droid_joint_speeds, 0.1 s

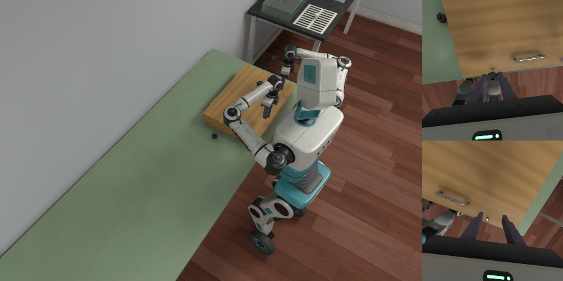R joints 94 74 -85 107 -86 99 9, 413 -387 177, 0 0 -100, 41 -91 0, 56. L joints 95 -6 -82 92 -84 97 109, 327 -111 192, 0 -1 -100, 18 -98 1, 34. Torso joints 354. Base. Camera -254 994 1621, 39 -43 -81, -73 -68 0

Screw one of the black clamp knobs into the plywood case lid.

[0.00, 0.00, 0.00, 0.00, 0.00, 0.00, 0.00, 0.56, -0.06, 0.00, -0.07, 0.03, -0.06, -0.06, 0.01, 1.00, 0.000, 0.000, 0.000, 0.00]
